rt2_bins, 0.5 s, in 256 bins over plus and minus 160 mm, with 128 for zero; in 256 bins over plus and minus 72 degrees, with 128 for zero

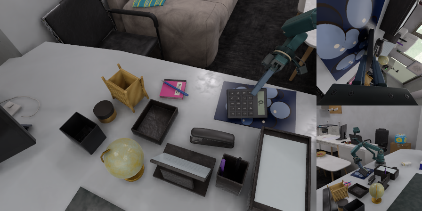R 287 -92 60, 41 79 -45, -16 55 82, 15. Camera 318 453 682, 35 -51 -78, -92 -37 -17

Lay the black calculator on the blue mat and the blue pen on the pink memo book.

0 128 128 128 128 128 128 56
